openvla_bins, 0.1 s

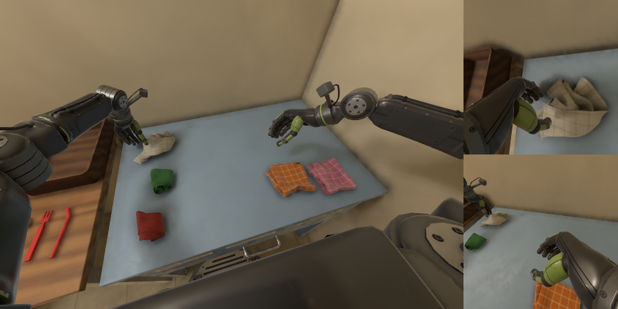R 146 -55 525, -56 71 43, -30 -66 69, 36, tips 15 22 124, 21 72 125, 4 73 125, -12 72 122, -27 74 109. L -381 -58 683, 29 75 59, 74 21 -64, 48, tips 15 -16 124, 21 -79 125, 4 -78 125, -13 -79 122, -27 -81 110. Base. Head -15 52. Camera 1376, 0 -61 -79

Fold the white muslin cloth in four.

125 127 128 128 122 135 95 128 128 128 128 128 128 128 128 128 128 128 128 128 128 128 129 130 130 128 128 128 128 128 128 128 128 128 128 128 128 128 128 128 128 128 128 128 128 128 128 128 128
